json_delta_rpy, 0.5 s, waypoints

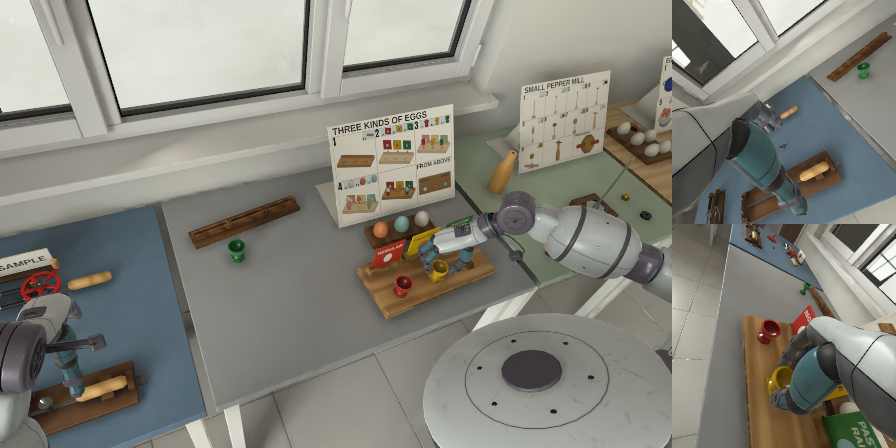R 597 -320 80, 2 0 -100, 50 87 1, 37, tips 22 27 153, 30 85 154, 5 85 155. L 580 507 261, 0 0 -100, -100 0 0, 119, tips 21 14 152, 30 -130 154, 6 -130 154. Base. Camera 110 312 1022, 57 -34 -75, -41 -91 10

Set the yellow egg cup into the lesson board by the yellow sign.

{"right": {"position": {"x": -0.8, "y": 0.2, "z": -7.2}, "grip": 0.33, "thumb": {"thumb_x": 0.0, "thumb_y": -1.2, "thumb_z": 0.0}, "index": {"index_x": -0.1, "index_y": 1.1, "index_z": 0.0}, "middle": {"middle_x": 0.1, "middle_y": 1.1, "middle_z": 0.0}}, "left": {"position": {"x": -0.1, "y": 0.0, "z": -0.3}}, "base": {"forward": -0.1, "left": -0.1, "turn_left": 0.0}}
